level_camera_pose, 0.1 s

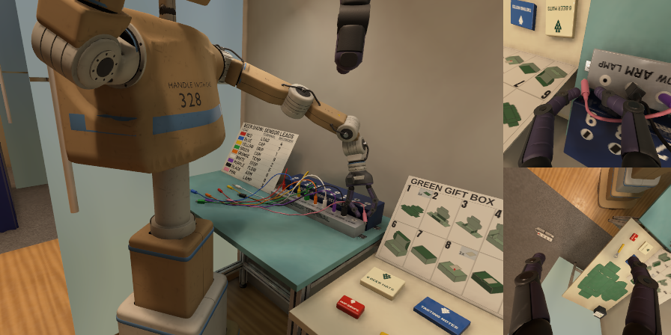R 80 -20 268, 0 100 0, 27 0 96, 126, tips 0 -74 146, 0 74 147. L 405 441 938, 15 93 -34, -78 33 53, 21, tips 0 19 147, 0 -18 147. Base. Camera 1352, 1 29 96, 100 -3 0
R520495317500600500527500596126t500500500i500500500 L601610485515593466422533553021t500500500i500500500 B500500500

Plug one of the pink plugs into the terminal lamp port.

L602611484516592465422533553009t500493499i500505500
